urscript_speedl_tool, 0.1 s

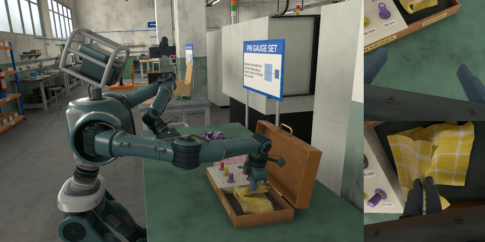R 250 543 999, -4 96 29, 8 29 -95, 6. L -23 446 1109, 58 74 -34, -51 2 -86, 110. Base. Camera 634, -1 26 97, 100 5 0

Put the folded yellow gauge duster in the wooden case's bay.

speedl(in_tool([0.006, 0.055, 0.027, 0.17, 0.00, 0.00]), a=5) # right
rq_move(242) # right
speedl(in_tool([0.000, 0.000, 0.000, 0.00, 0.00, 0.00]), a=5) # left
rq_move(0) # left
set_base([0.000, 0.000, 0.00])
